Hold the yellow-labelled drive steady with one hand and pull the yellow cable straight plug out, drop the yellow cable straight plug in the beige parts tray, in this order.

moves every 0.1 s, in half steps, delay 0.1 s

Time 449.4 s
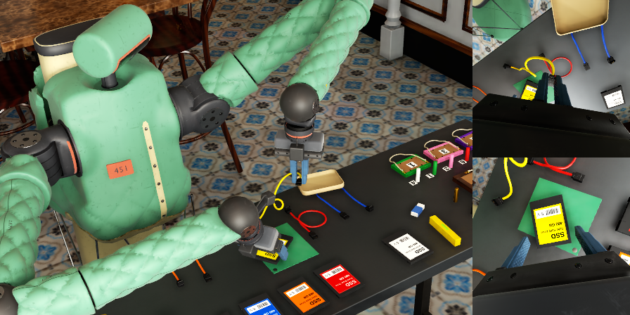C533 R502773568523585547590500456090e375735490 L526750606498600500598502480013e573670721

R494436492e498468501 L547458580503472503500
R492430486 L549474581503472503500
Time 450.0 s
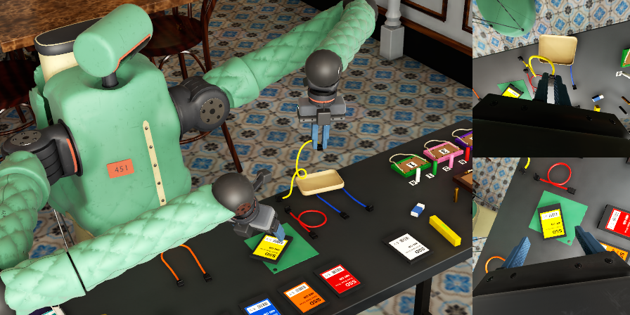C533 R500756564523585547590499456090e372726490 L540743628495600500600505508013e578705747

R487464479 L514554529502480499500
R487466479e500500500 L510564524502480499500e515666483
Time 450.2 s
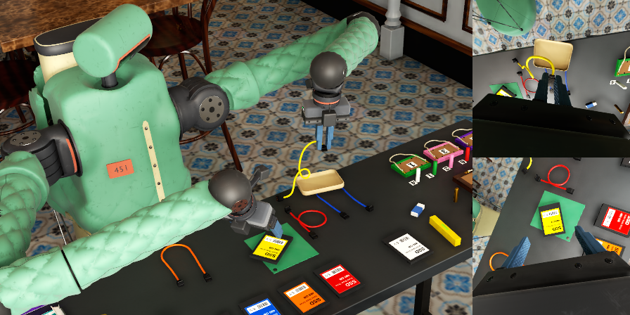C533 R499751561523585547590500456090e369724490 L543748632494600501598506517013e582733747

R488472481e491492499 L504570520502480499500e498626494
R486478482 L498580516504476498500
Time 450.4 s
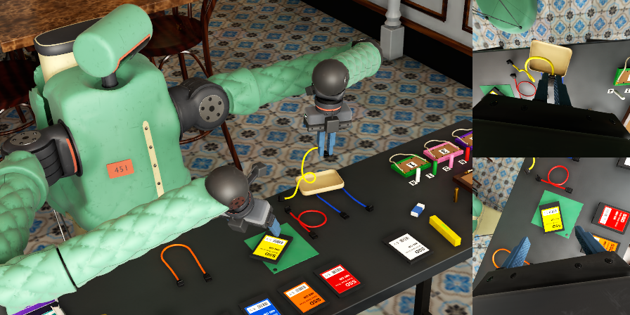C533 R498748559523585547590500456090e368723490 L544754634494600501597506523013e582746746

R488486488 L491578510502478499500e487578510
L493558503502482499500e489530511
